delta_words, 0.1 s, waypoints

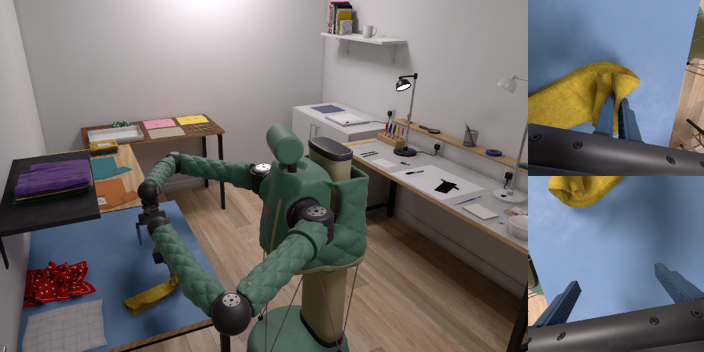R -465 960 1539, 11 95 -29, -94 1 -33, 110. L -345 999 1359, 21 98 3, 97 -21 12, 8. Base. Camera 1065, 0 40 92, 100 0 0

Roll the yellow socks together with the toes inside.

R down 1 tipaway 0 L left 12 up 5 near 4 tipaway 1 ccw 7 tipright 8 close 2 B500501500
